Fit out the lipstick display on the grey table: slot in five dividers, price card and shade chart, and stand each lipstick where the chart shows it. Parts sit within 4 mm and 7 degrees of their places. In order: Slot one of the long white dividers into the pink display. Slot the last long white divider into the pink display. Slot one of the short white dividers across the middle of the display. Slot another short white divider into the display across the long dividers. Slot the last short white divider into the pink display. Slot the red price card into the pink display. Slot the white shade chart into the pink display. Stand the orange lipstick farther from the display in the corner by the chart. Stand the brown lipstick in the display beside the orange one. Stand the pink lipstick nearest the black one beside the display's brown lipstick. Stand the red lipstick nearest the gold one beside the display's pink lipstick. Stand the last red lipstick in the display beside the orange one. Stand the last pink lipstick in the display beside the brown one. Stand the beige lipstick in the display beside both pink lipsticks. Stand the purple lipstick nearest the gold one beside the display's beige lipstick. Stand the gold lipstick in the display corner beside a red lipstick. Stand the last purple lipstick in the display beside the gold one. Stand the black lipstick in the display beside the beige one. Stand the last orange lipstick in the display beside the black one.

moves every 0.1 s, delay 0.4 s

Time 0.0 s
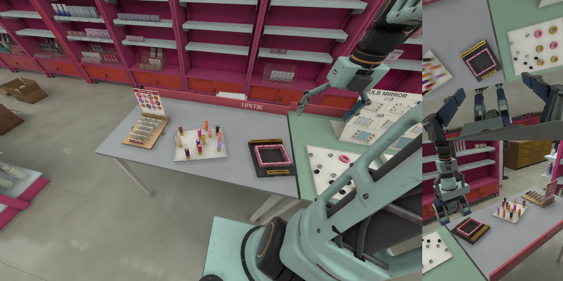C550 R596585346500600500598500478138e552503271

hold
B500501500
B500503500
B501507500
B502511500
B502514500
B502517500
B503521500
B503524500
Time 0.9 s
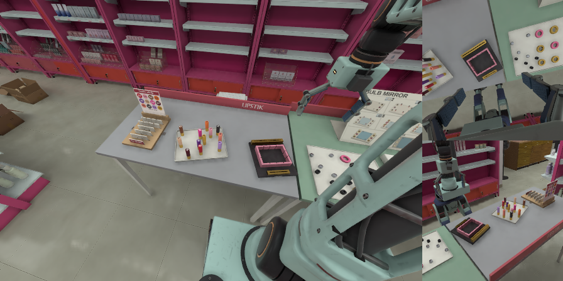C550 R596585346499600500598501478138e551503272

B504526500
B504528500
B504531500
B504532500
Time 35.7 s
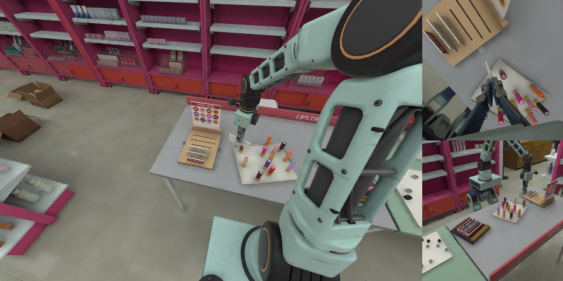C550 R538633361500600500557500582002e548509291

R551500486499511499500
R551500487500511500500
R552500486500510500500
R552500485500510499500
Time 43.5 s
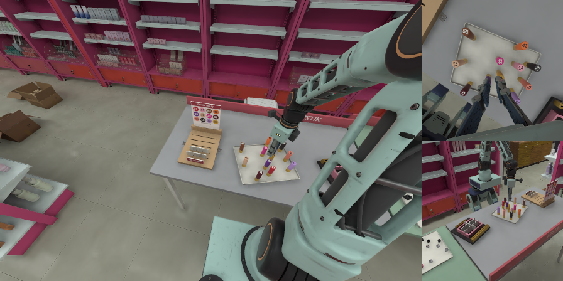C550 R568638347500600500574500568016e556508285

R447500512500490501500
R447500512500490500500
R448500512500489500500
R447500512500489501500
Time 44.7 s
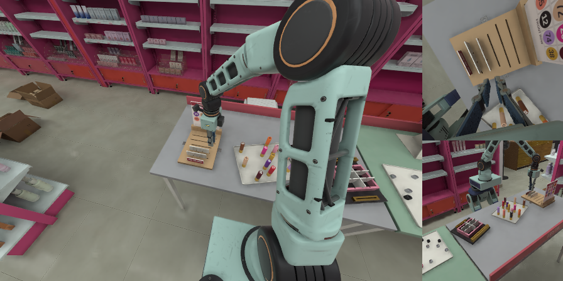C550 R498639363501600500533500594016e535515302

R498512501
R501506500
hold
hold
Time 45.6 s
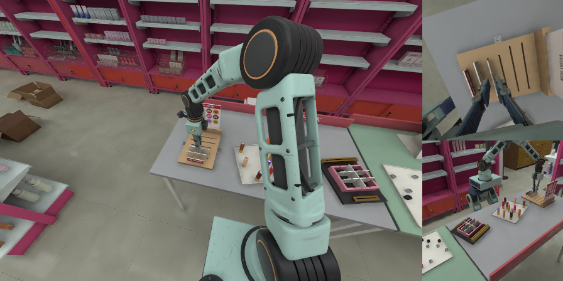C550 R484649366500600500524500597016e527524312

R500511500
hold
hold
R500499500500500500484
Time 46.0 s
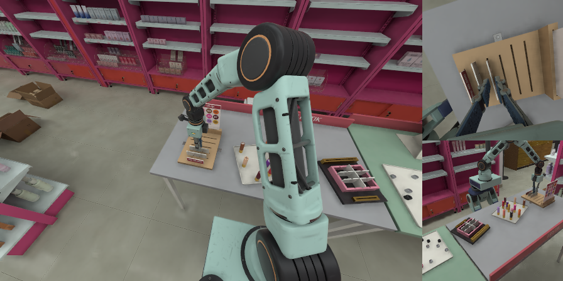C550 R484654366500600500524500597016e526527314

hold
hold
hold
hold
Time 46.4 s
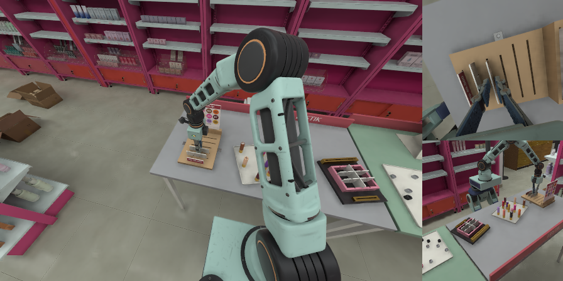C550 R484657366500600500524500597016e526528316

hold
hold
hold
R500491500
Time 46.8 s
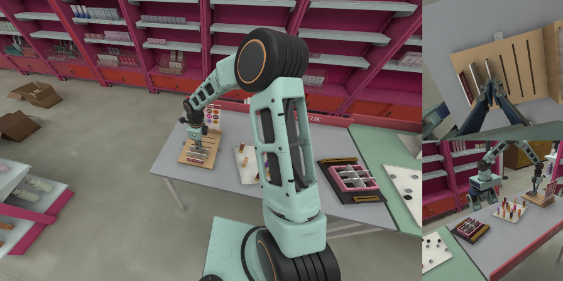C550 R484657366500600500524500597002e526528316

R501480500
R503467500500501500500
R507458499500502500500
R519458495500504500500
R533463493500506500500
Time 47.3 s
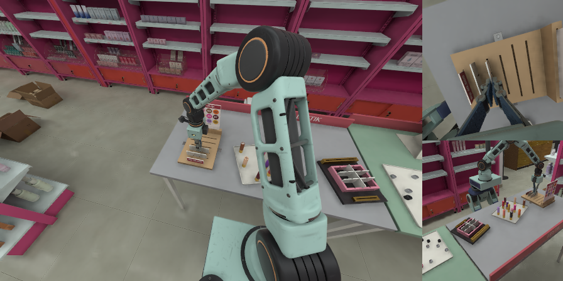C550 R484653366500600500524500597002e527526314

R544477491499508500500
R550490489499509500500
R553498489499510500500
R555499489499511499500
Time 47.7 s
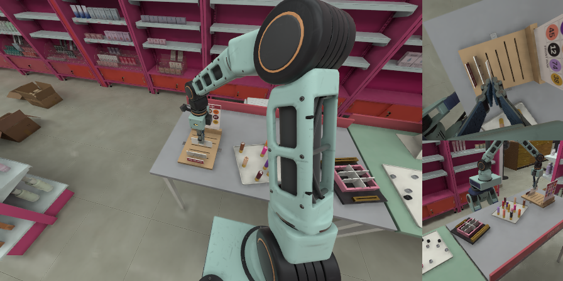C550 R491637365500600501529499596002e531519306

R555500489499510499500
R554500489500510499500
R554500489500510500500
R554500489500510500500
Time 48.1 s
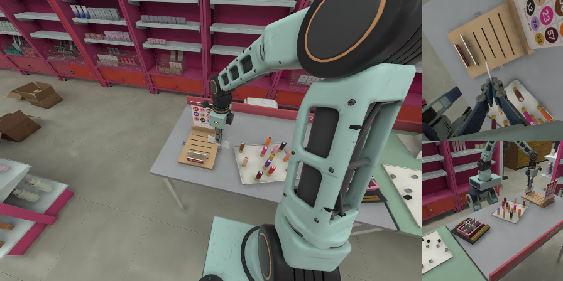C550 R515633360499600500544500590002e541510294

R554500489500511499500
R554500488500510499500
R554500489499510499500
R554500489499510500500
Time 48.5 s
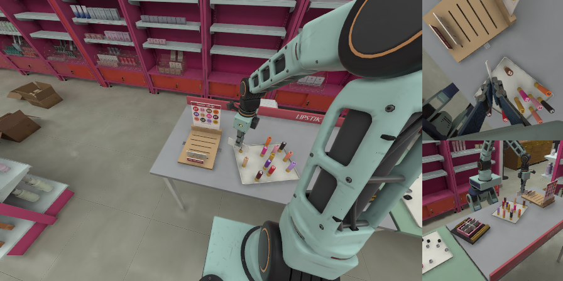C550 R539633355499600500557500582002e547507286

R555500489500510500500
R554500488500510499500
R554500488500510499500
R553500489500511499500
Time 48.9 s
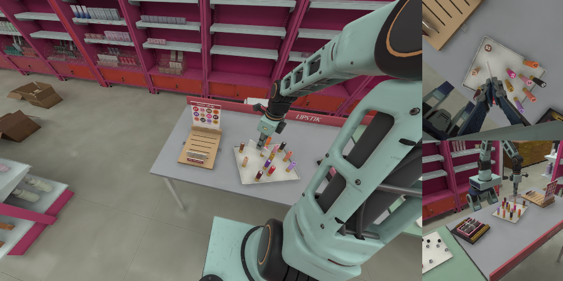C550 R563633350499600500569501572002e553507283

R554500489500511499500
R554500489500510499500
R555500488500510500500
R554500489500510500500
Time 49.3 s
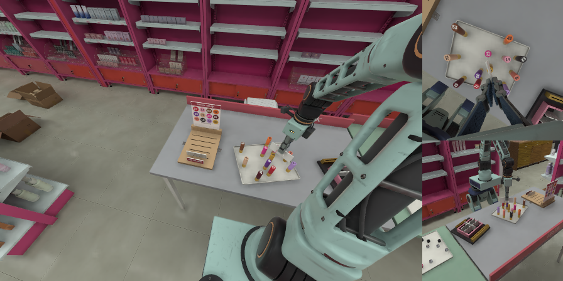C550 R584633345499600500578500562002e557507282

R554500489500510499500
R553500489499510499500
R553500489500510499500
R555500488500511499500
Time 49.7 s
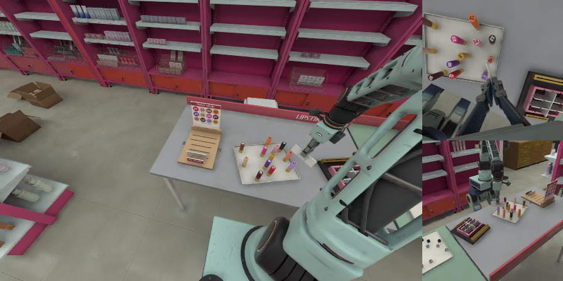C550 R608633340499600500587501549002e566510283

R553500488500510499500
R554500489500510499500
R554500489500510500500
R554500489500510500500
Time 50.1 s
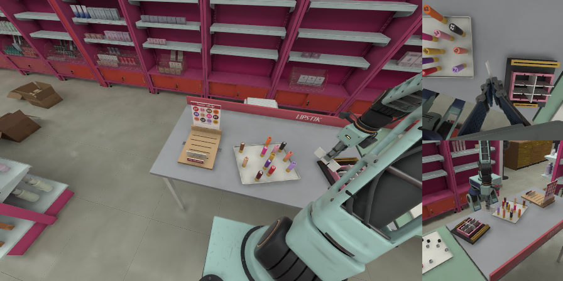C550 R631633335499600500594501535002e576515285

R553503489500510499500
R551507489500510499500
R541513492501508499500
R528518495501505499500
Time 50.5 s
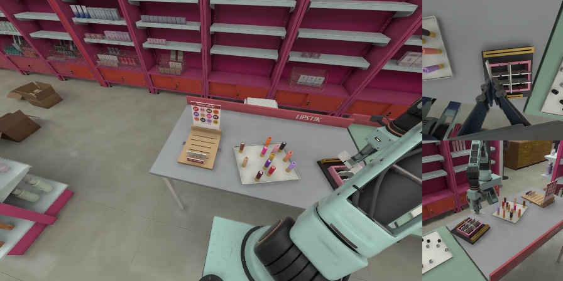C550 R655633330498600500598502520002e588523286

R513516498500503498500
R503511500
R499505500
R500501500
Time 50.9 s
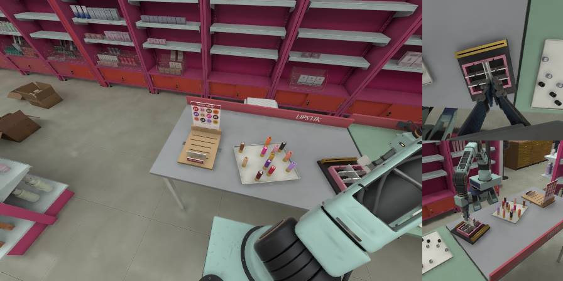C550 R676638326498600500600502506002e603538288

hold
hold
R500504500
R500508499
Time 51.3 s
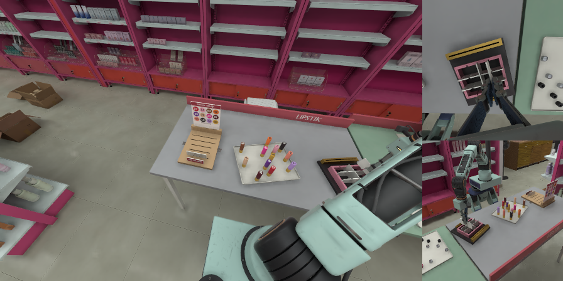C550 R677641326500600500600500505002e604539288

R499512499
R500513500
R501511500
R501507500
R499503500
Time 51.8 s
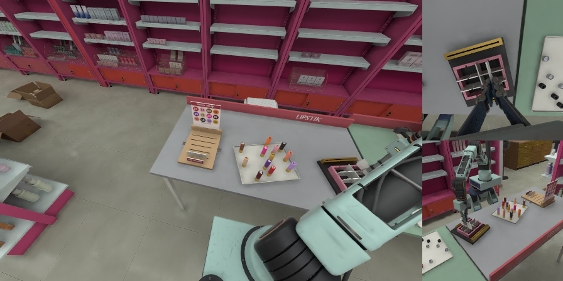C550 R677644325500600500600500505002e605540288

R497502500
R499502500
R502500500
R501501500500500501500
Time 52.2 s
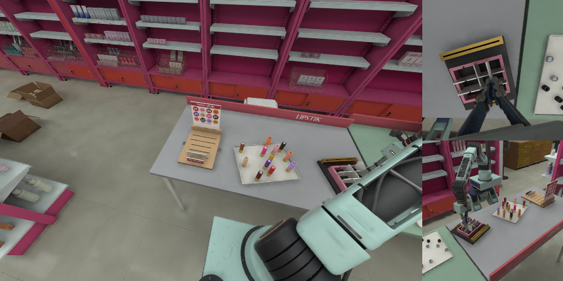C550 R677647325500600500600500505002e606542289

R499501500
R499501500
hold
hold
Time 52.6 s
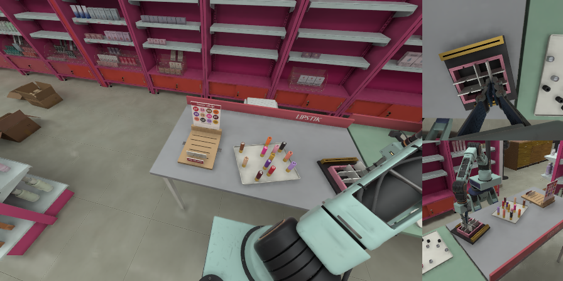C550 R677648325500600500600500505002e606542289

R500508500
R500515500
R500516500
R500511500500500500510
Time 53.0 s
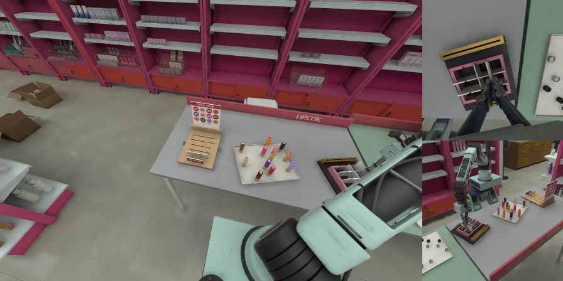C550 R677648325499600500600501505002e606542289

R500505500
hold
hold
R500500500
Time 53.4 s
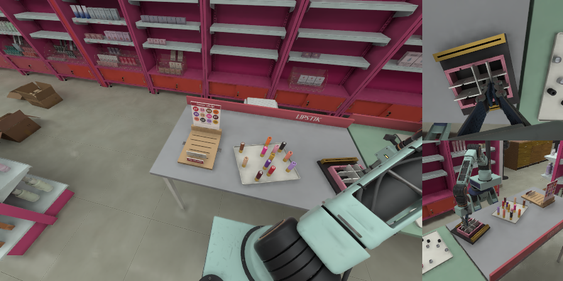C550 R677654325499600500600501505005e607545290

hold
hold
hold
hold
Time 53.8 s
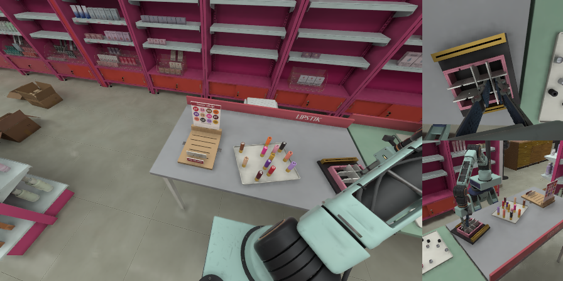C550 R677655325499600500600501505016e607545290

hold
hold
hold
R500490500
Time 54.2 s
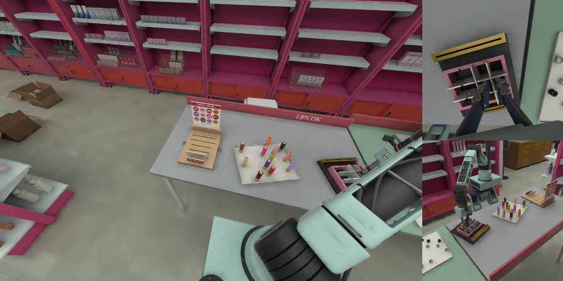C550 R677655325499600500600501505016e607545290

R499479500
R490468502500498500500
R478465504500496500500
R464472506500493500500
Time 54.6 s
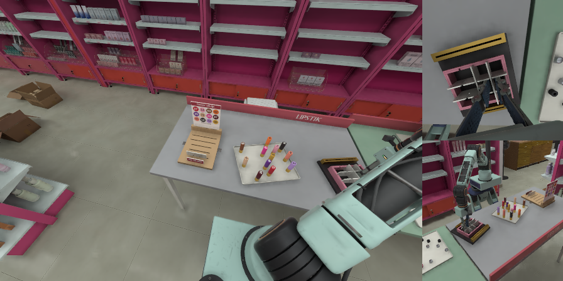C550 R677654325499600500600501505016e607545290

R453485507500491500500
R448495508500490501500
R448499508500490501500
R448500509499490501500
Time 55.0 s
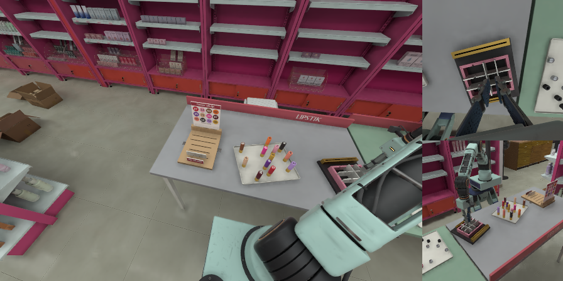C550 R670641327500600501600500509016e602536288

R447500509499491500500
R447500509500491501500
R447500508500490501500
R447500509500490501500
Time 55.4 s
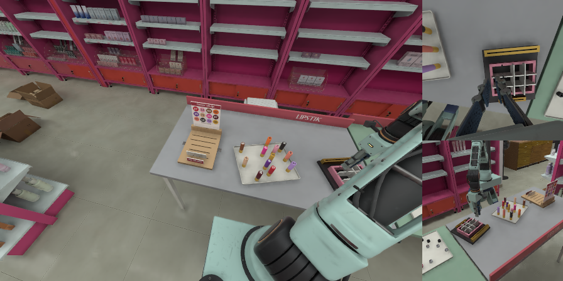C550 R647638330500600501597500524016e588523286

R448500509500490501500
R448500509500490501500
R446500509500490501500
R447500509500490500500
